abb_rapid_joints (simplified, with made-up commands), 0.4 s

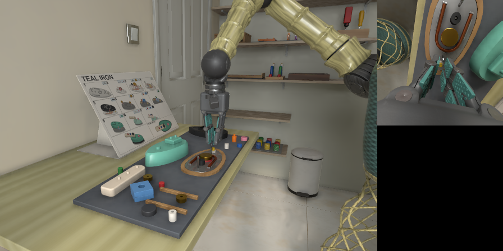R joints 137 27 34 115 -56 -52 -4, 664 -142 74, 0 0 -100, 85 -52 0, 14. Torso joints 511. Camera 830 582 306, -11 -96 -25, -99 12 0
MoveAbsJ [137.4,27.4,33.7,114.9,-56.4,-51.9,-4.2], v10, fine, tool0;
g_MoveTo 13.8;
Set_torso [510.6];

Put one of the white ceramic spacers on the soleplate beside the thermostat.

MoveAbsJ [141.3,31.9,30.2,121.9,-59.8,-50.7,-2.6], v200, fine, tool0;
g_MoveTo 28.9;
